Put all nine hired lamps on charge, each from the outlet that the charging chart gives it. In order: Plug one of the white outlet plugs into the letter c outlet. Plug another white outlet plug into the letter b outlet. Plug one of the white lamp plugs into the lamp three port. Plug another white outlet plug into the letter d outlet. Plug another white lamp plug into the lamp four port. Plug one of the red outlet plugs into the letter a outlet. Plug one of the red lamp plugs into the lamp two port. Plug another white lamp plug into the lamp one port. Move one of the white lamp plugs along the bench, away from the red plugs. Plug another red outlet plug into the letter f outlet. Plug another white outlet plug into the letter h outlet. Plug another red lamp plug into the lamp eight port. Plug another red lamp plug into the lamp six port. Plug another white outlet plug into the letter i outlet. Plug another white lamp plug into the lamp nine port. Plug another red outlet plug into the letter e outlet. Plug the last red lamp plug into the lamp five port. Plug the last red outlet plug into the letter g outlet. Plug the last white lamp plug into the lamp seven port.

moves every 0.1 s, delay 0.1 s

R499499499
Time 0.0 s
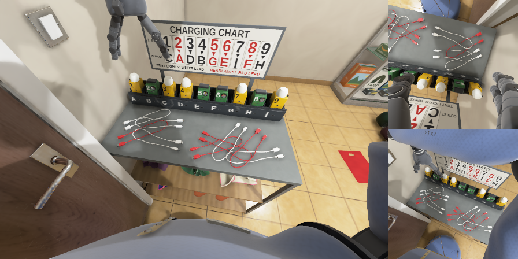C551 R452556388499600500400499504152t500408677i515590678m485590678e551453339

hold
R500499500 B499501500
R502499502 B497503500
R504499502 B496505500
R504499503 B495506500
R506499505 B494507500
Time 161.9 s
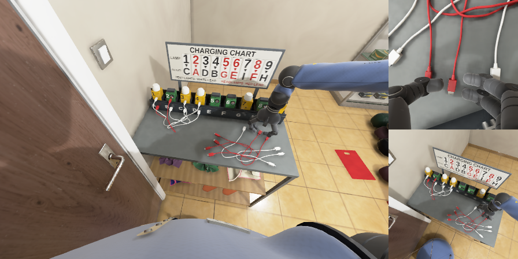C551 R597670383500600499420501560033t500471659i515527660m485527660e669537319

hold
R500499498
hold
hold
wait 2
R500505499t500506500i500495500m500495500
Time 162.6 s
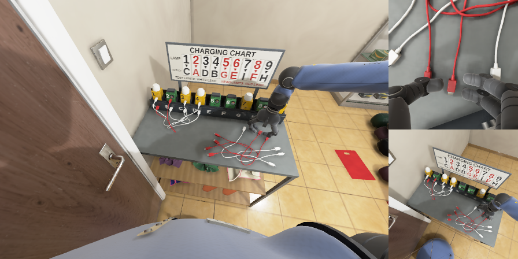C551 R597671383500600500420500560033t500471659i515527660m485527660e669537319

R501510499
R501508499t500501499i500499500m500499500
R499503499t500503498i500498499m500498499
R496503500t500507496i500494497m500495497
R495502502t500511495i500491496m500491496
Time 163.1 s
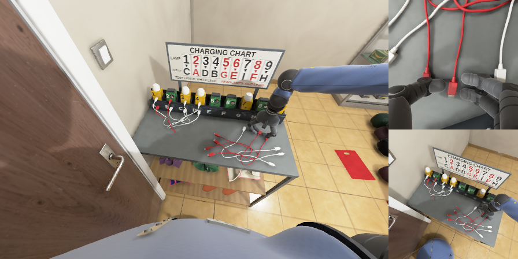C551 R598674383500600500420501560025t500476658i515524660m485523660e669539320

R493502504
R494501504t500495504i500503503m500503503
Rt500492505i500505503
R499500498t500491505i500505503m500505504
R500500498t500497502m500502501
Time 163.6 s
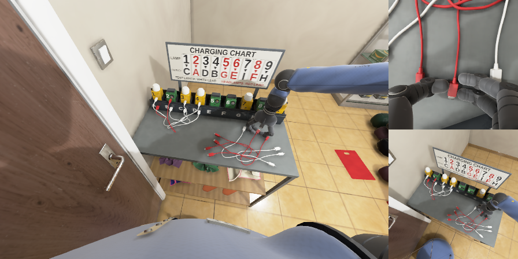C551 R596675385500600500420500560020t500478658i515520659m485520660e667540322

R500500498
Rt500499501
hold
Rt500504500i500496500m500496500
Rt500505500i500495500m500495500
hold
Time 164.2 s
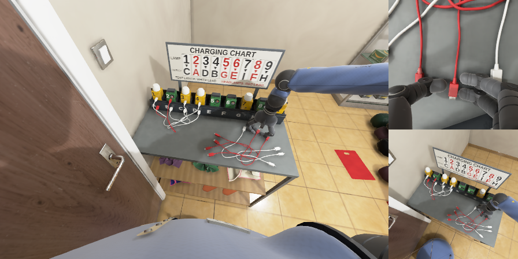C551 R596675385500600500420500560021t500477659i515520660m485521660e668540322

Rt500503500i500495500m500495500
Rt500498500i500495500m500500501
Ri500495500m500501500
Ri500495500
Ri500495500
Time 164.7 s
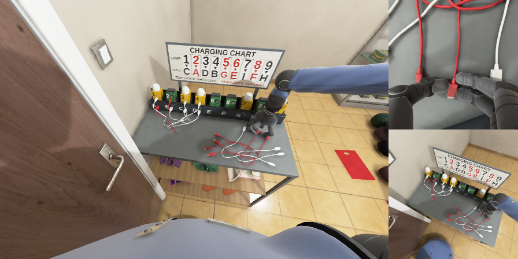C551 R596675385500600500420500560012t500480658i515513660m485517660e668540321

Rt500501500i500501500
Rt500507497i500498498m500495498
Rt500512494i500494496m500490496
Rt500516492i500488494m500487494
R499497499
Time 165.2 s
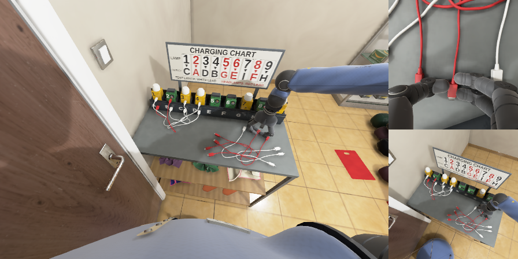C551 R596675385500600500420500560009t500482657i515511659m485516659e668540321

R499488497m500487494
R497477494500499500500t500515492i500488494
R490467490500495500500e502485495
R480464487500492500500e499482499
R466470487500489500500e492485509
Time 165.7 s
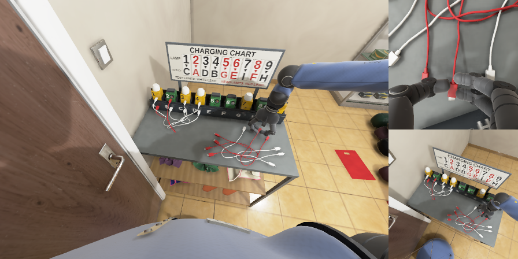C551 R593665382500600500418500557007t500483658i515510659m485516659e668534319

R454481489500487500500e481489522
R448490501499484500500
R448495515499483500500
R449497524499483501500
R452500527500484501500e461498537
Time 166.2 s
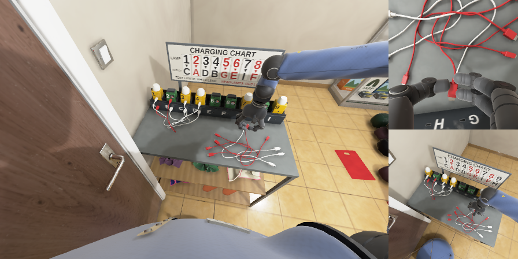C551 R571658382500600500406500535007t500483658i515510659m485516659e657530333

R457504528500487501500e463501533
R464507530500489501500e465506529
R480513528501493501500e476509519
R495515526501497501500
R503512520
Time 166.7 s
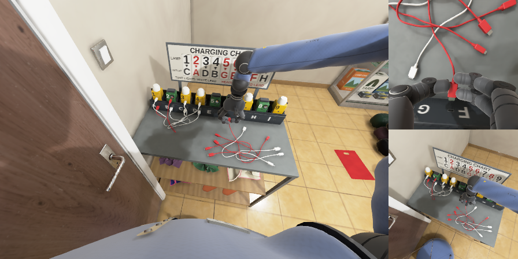C551 R552663399499600499401499512007t500483658i515510659m485516659e637532350

R503506515501500500500
R501501508
R499499502
hold
R499499499501500500500
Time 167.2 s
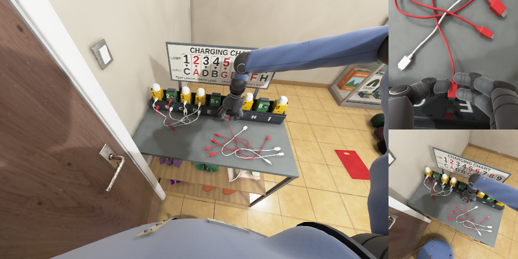C551 R553666405498600499401498512007t500483658i515510659m485516659e635533351

hold
hold
R500498501499500499500
R501498503498501499500
R500498504
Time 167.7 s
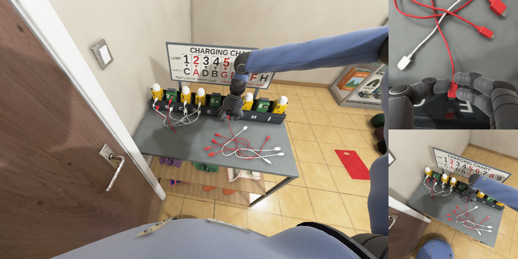C551 R553666405499600499401499512007t500483658i515510659m485516659e635533352

R500498504
R501498504
R501499504
R500499504
R500498506
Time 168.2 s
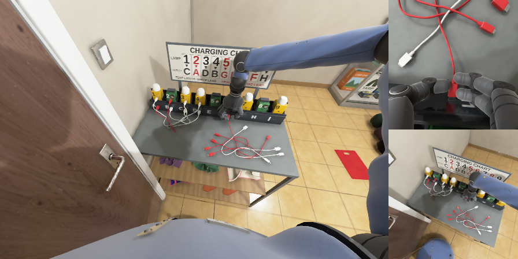C551 R554666407499600498401499513007t500483658i515510660m485516660e633534353

R500498507t500515491i500487493m500486493
R500498508
R501498509
R501498508
R499499499
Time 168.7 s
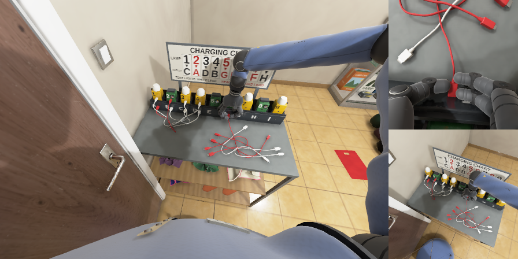C551 R554666410499600497401499513007t500483658i515510660m485516660e633534353

R499498499
hold
hold
hold
hold
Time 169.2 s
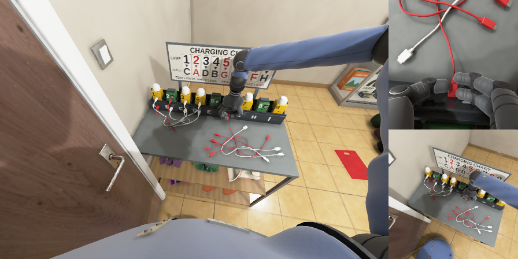C551 R554666409499600498401499513007t500483658i515510660m485516660e633534353

R499498499
hold
R499498498
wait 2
Rt500514492i500489494m500488494
Rt500504497i500500497m500497497
Rt500493500i500512500m500507500
Rt500489501i500514500m500510500
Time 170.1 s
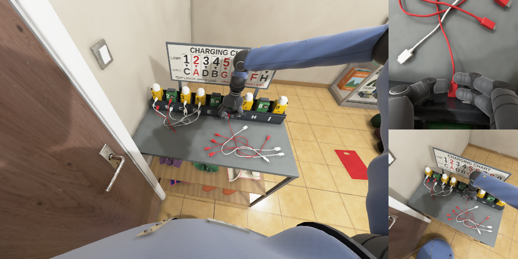C551 R554666409499600498401499513007t500483658i515510660m485516660e633534352

R499498499t500488501i500516501m500511500
Rt500493501i500509501m500506501
Rt500498500
Ri500501500
hold
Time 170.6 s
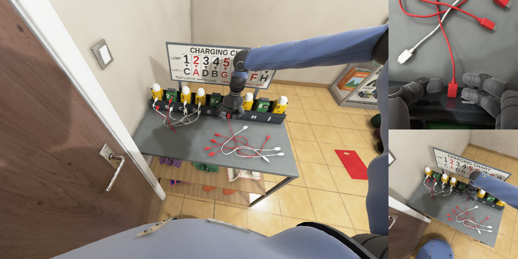C551 R554666409499600498401499513033t500471659i515527660m485527660e633534353

hold
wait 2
R498495494
R497490486
R496481476500502499500
R495472469500507499500
